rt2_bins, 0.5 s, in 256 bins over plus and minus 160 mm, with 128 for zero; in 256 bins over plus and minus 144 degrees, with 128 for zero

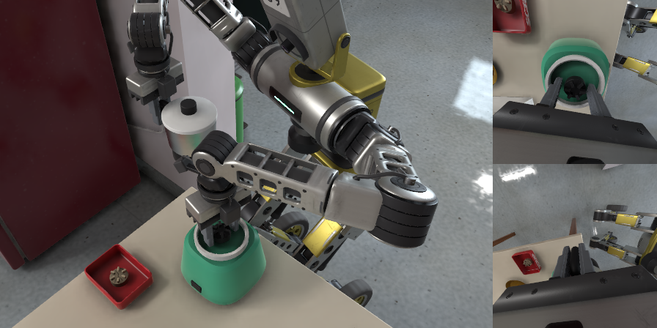R 361 -114 973, 0 -1 -100, -96 -28 0, 16. L 385 173 895, 0 0 -100, -100 -8 0, 48. Base. Camera 624 630 1609, -38 -59 -72, -84 55 0

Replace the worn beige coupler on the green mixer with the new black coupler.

0 128 128 128 128 128 128 255 128 128 128 128 128 128 255 128 128 128
